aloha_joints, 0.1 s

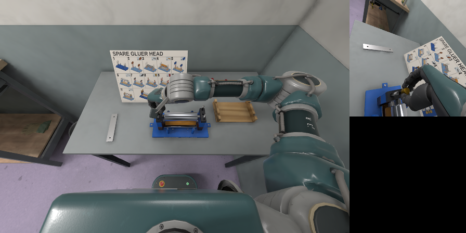R joints 80 34 -88 127 54 -64 46, 414 73 159, 1 2 -100, 62 78 2, 10, tips 15 33 124, 23 58 125, 6 58 125, -10 43 56, -22 42 51. Torso joints 697. Base. Head 0 60. Camera 121 -3 602, 50 0 -86, 0 -100 0
[1.388, 0.599, -1.539, 2.211, 0.941, -1.109, 0.811, 0.10, 0.015, 0.033, 0.124, 0.023, 0.058, 0.125, 0.006, 0.058, 0.125, -0.010, 0.043, 0.056, -0.022, 0.042, 0.051, 0.697, 0.000, 0.000, 0.000, -0.001, 1.040]

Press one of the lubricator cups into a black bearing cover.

[1.382, 0.596, -1.542, 2.211, 0.933, -1.109, 0.815, 0.00, 0.016, 0.042, 0.121, 0.022, 0.053, 0.123, 0.005, 0.053, 0.123, -0.010, 0.042, 0.056, -0.021, 0.041, 0.051, 0.697, 0.000, 0.000, 0.000, -0.002, 1.040]
